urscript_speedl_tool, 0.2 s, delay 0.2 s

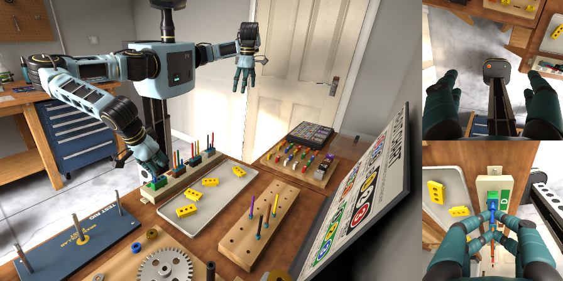R -161 386 558, 26 92 30, -77 2 63, 2, tips 19 -9 131, 19 9 131, -19 6 126, -19 -5 125. L 152 221 964, 0 100 0, -48 0 -88, 112, tips 19 66 131, 19 -66 131, -19 -66 131, -19 66 131. Base. Camera 482, 1 46 89, 100 -2 0

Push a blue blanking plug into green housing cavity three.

speedl(in_tool([0.000, 0.000, 0.000, 0.00, 0.00, 0.00]), a=5) # right
rq_move(254) # right
set_thumb([0.000, 0.014, 0.000]) # right
set_index([0.000, 0.000, 0.000]) # right
set_middle([0.000, 0.000, 0.000]) # right
set_ring([0.000, 0.000, 0.000]) # right
speedl(in_tool([0.000, 0.000, 0.000, 0.00, 0.00, 0.00]), a=5) # left
rq_move(0) # left
set_thumb([0.000, 0.000, 0.000]) # left
set_index([0.000, 0.000, 0.000]) # left
set_middle([0.000, 0.000, 0.000]) # left
set_ring([0.000, 0.000, 0.000]) # left
set_base([0.000, 0.000, 0.00])
